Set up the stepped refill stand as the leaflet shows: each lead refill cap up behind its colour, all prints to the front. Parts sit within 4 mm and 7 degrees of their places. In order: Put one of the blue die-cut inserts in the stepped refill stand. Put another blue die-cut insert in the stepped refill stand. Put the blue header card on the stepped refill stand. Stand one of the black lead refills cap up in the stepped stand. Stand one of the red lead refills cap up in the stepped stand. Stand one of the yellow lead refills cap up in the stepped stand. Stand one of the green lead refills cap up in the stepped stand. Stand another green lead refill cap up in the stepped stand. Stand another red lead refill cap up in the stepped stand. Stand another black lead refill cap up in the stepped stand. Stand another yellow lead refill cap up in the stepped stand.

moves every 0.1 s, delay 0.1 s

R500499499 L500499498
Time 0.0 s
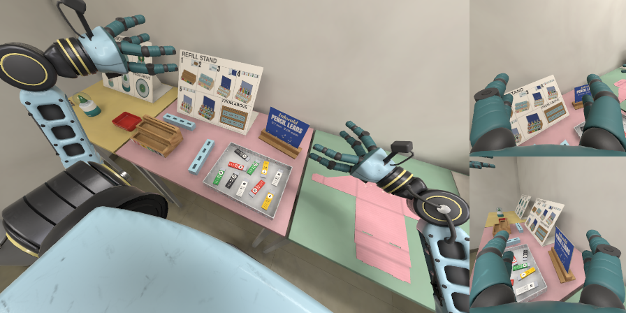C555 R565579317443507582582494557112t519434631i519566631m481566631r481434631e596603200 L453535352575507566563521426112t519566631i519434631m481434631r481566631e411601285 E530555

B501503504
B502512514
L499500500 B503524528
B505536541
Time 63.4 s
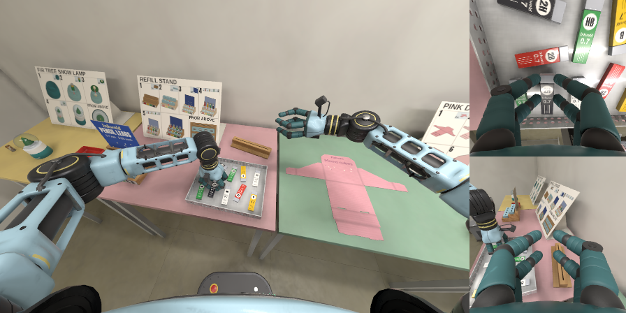C549 R539583357414526544544495590016t519484631i519516631m481516632r481484631e617567262 L479636329503600504597498475018t519516631i519482631m481482631r481516631e411572290 E501549

L483474508518495491500
L481474510520495490500
L480475511521494490500
L479476513522494490500
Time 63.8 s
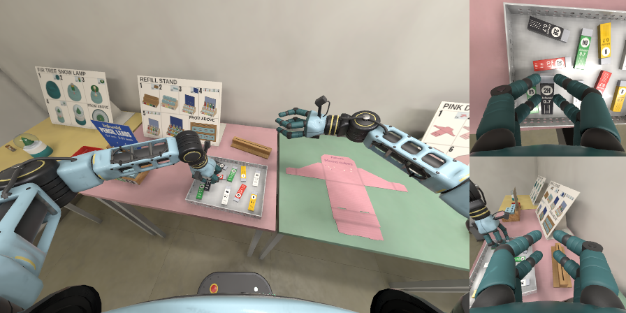C549 R539583357414526544544495590016t519484631i519516631m481516632r481484631e617567263 L474628332512596524598493480018t519516631i519482631m481482631r481516631e400569285 E501549

L478479515522494490500
L477482518522494491500
L476486521522494491500
L473491524523495492500
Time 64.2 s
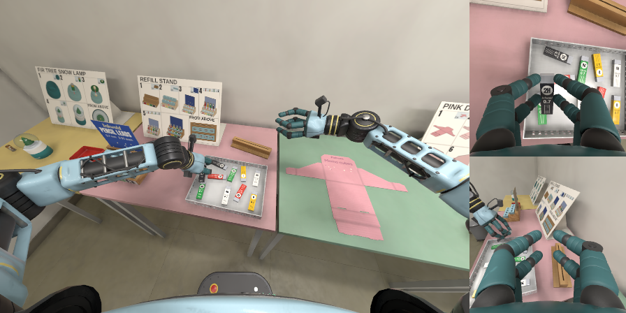C549 R539583357414526544544495590016t519484631i519516631m481516632r481484631e617567263 L467621338519586547598487484018t519516631i519482631m481482631r481516631e390568277 E501549

L470496526524495492500
L466501526524495494500
L462503524524495495500
L458504522524495496500e486510469
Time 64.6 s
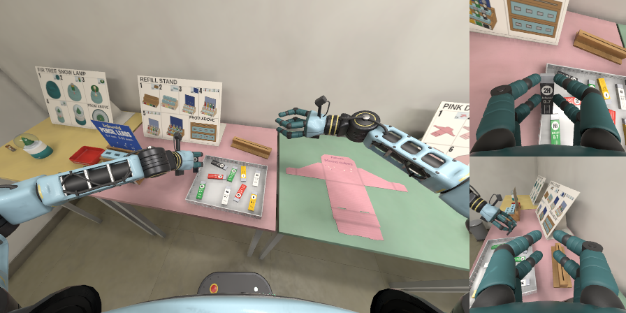C549 R539583357414526544544495590016t519484631i519516631m481516632r481484631e617567263 L458620347522570568597483486018t519516631i519482631m481482631r481516631e384568268 E501549

L454502517524496497500e487516463
L450499512524496498500e489525454
L444494506523496500500e492528447
L438490503523496503500e495528443
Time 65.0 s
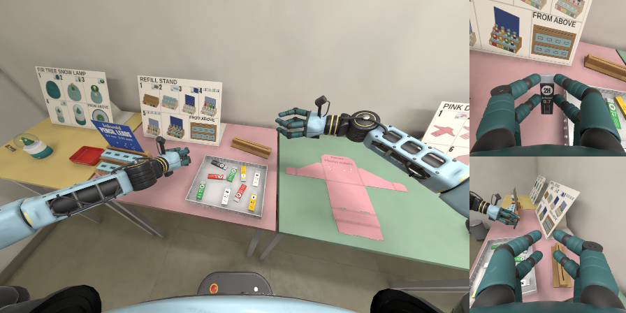C549 R539583357414526544544495590016t519484631i519516631m481516632r481484631e617567263 L444619353522549584597482486018t519516631i519482631m481482631r481516631e379573256 E501549

L432486500522497505500e498524443
L429484498521498507500e501521445
L426485497518500508500e505520449
L425486496515502508500e507517455
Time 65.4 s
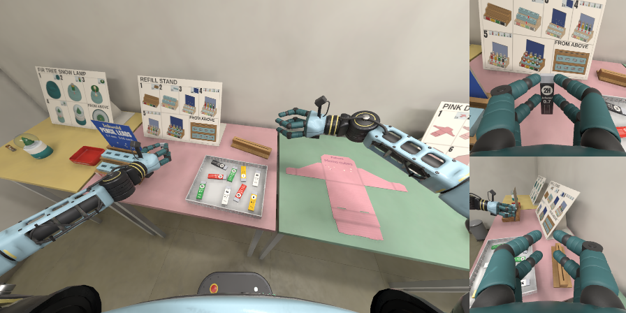C549 R539583357414526544544495590016t519484631i519516631m481516632r481484631e617567263 L424614354519529594598490484018t519516631i519482631m481482631r481516631e378580239 E501549

L426489495512504508500
L430491493509505507500
L442494494507505506500
L457496495504503504500e496491494
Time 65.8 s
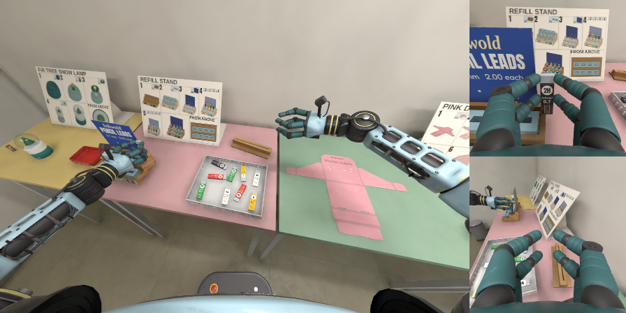C549 R539583358414526544544495590016t519484631i519516631m481516632r481484631e617567263 L402611353522519596597500477018t519516631i519482631m481482631r481516631e379582228 E501549

L474498496502502503500
hold
L494498498501500501500
L498499499
